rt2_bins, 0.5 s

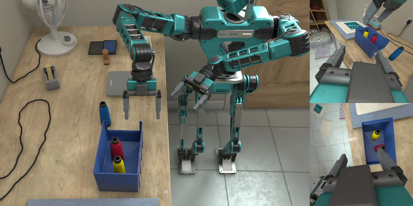R 566 -396 242, 50 0 -87, 0 -100 0, 94. L 459 -244 193, 72 -65 -24, -67 -75 0, 94. Camera 1315 -357 1075, -69 0 -72, 1 100 0

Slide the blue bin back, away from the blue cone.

1 128 128 128 128 128 128 0 128 128 128 128 128 128 0
